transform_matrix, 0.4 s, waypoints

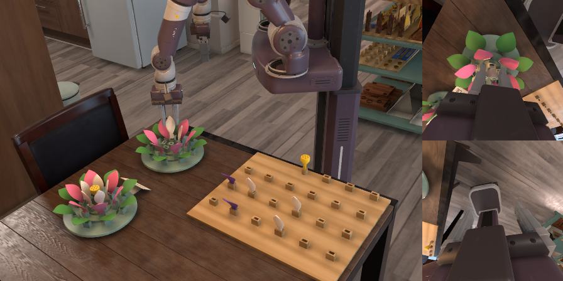R 323 -137 211, 0 0 -100, 0 -100 0, 94. L 439 187 115, 1 -3 -100, -100 2 -1, 30. Base. Camera 239 1498 872, 5 -84 -54, -100 -1 -7
right matrix: 1.000 0.000 -0.002 0.323 0.000 -1.000 -0.001 -0.137 -0.002 0.001 -1.000 0.211; gripper: 0.094
left matrix: -0.021 -1.000 0.009 0.439 -0.999 0.021 -0.026 0.187 0.026 -0.009 -1.000 0.115; gripper: 0.030
base: 0.000 0.000 0.000

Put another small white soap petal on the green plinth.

right matrix: 1.000 0.000 -0.001 0.322 0.000 -1.000 -0.003 -0.137 -0.001 0.003 -1.000 0.212
left matrix: -0.021 -1.000 0.010 0.439 -0.999 0.021 -0.026 0.185 0.026 -0.010 -1.000 0.113; gripper: 0.000
